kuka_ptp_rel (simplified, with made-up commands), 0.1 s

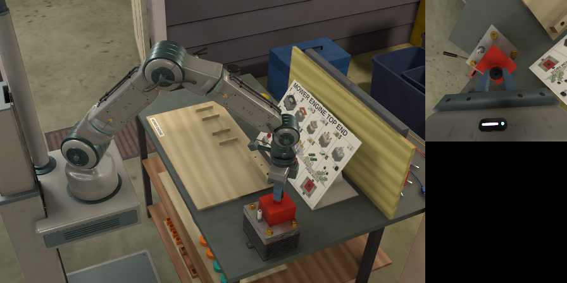R joints 35 36 7 92 -6 52 -162, 543 -275 909, 0 0 -100, 69 72 0, 28. Torso joints 479. Base. Camera -26 -1170 1926, 29 73 -62, 93 -38 0

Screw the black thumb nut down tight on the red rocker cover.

PTP_REL {A1 -0.02, A2 -0.15, A3 0.01, A4 0.28, A5 0.00, A6 -0.13, A7 0.05}
GRIP(18.5)
